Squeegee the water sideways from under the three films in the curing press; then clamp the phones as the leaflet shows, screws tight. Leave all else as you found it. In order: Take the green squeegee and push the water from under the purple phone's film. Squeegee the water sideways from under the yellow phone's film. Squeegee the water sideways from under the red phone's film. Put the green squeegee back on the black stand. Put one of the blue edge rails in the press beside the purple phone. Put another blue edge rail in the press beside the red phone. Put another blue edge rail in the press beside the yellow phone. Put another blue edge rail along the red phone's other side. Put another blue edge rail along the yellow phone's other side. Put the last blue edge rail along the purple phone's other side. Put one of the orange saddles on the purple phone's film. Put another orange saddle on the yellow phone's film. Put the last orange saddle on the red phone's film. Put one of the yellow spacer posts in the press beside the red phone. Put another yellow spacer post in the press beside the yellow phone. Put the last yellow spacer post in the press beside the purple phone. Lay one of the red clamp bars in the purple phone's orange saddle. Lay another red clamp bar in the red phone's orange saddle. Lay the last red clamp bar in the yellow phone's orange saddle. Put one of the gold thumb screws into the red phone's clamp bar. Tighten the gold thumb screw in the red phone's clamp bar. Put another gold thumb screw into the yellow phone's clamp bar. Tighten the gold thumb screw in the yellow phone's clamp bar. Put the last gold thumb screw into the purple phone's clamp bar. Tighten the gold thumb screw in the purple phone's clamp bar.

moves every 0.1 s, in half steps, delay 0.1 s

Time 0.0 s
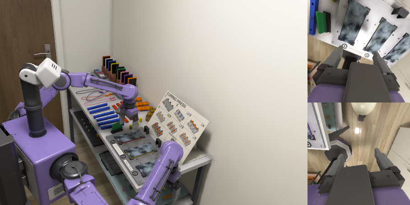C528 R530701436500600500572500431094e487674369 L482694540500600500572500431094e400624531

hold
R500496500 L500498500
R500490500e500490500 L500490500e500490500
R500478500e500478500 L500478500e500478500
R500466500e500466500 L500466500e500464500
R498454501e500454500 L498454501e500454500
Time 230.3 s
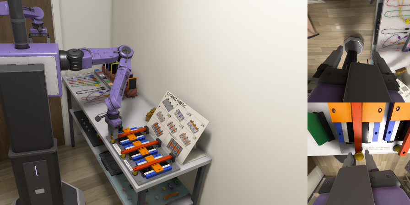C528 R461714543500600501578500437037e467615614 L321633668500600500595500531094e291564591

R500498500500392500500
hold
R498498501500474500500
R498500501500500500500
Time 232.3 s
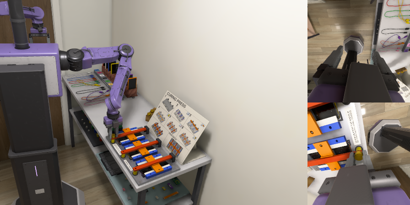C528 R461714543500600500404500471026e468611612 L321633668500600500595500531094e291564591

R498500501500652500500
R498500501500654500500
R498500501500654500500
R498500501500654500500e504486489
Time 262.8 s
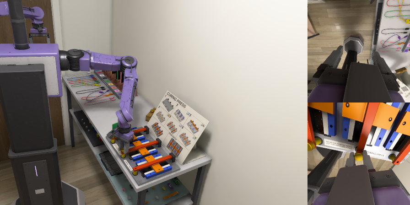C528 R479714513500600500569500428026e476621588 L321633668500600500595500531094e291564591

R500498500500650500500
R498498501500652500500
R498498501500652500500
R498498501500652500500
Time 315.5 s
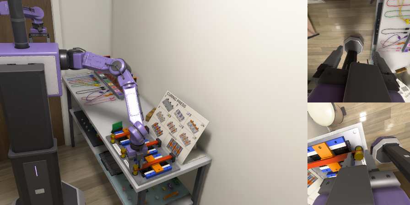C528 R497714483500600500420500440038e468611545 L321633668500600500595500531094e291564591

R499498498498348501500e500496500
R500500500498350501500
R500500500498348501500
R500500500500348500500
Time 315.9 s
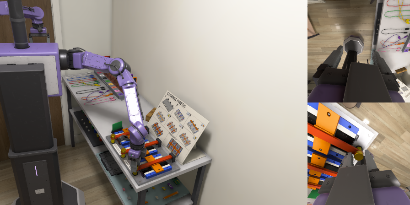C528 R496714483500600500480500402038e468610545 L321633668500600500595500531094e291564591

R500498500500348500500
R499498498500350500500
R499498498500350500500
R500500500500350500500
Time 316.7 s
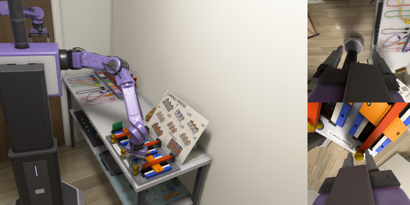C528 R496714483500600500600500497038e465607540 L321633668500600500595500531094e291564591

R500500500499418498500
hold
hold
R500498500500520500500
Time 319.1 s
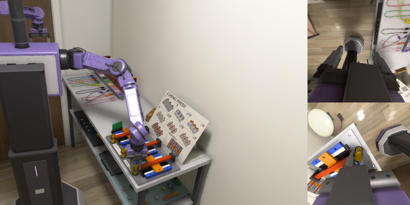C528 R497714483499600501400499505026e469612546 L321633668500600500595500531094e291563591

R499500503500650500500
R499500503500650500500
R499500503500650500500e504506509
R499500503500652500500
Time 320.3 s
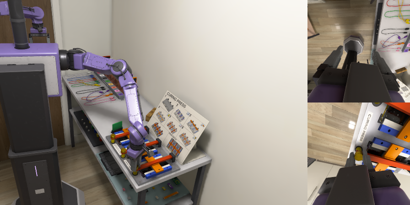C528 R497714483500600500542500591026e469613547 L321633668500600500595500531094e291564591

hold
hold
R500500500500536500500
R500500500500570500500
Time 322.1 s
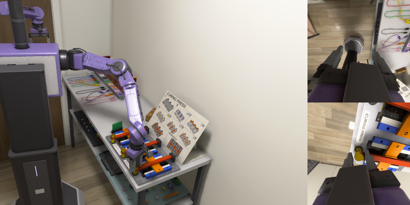C528 R496714483500600500557500582038e469613548 L321633668500600500595500531094e291564591

R492424493e507460523
R480406487500500500522e505452524
R460398477e501448515
R448400470e495448509
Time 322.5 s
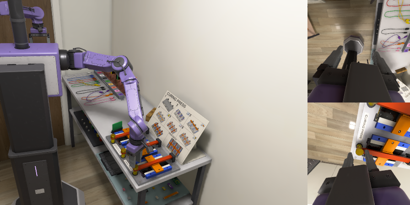C528 R495703482500600500557500582056e470606551 L321633668500600500595500531094e291564591

R445414469
R453434472
R469460482
R484480490
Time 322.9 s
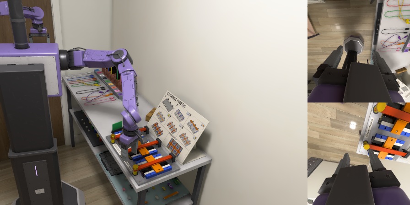C528 R487690477501600500557500582060e469599551 L321633668500600500595500531094e291564591

hold
hold
hold
hold
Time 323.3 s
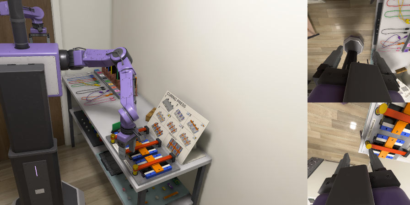C528 R486688476500600500557500582060e469599551 L321633668500600500595500531094e291564591

hold
hold
hold
hold
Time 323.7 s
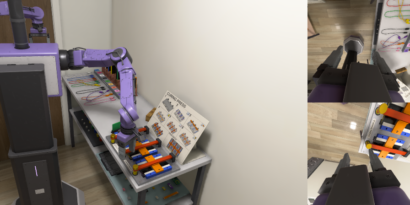C528 R486688476500600500557500582060e469599551 L321633668500600500595500531094e291564591

hold
hold
hold
hold
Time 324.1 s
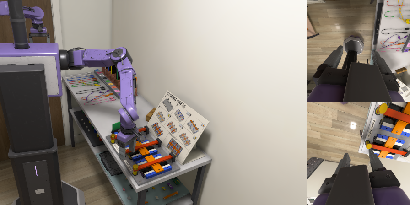C528 R486688476500600500557500582060e469599551 L321633668500600500595500531094e291564591

done
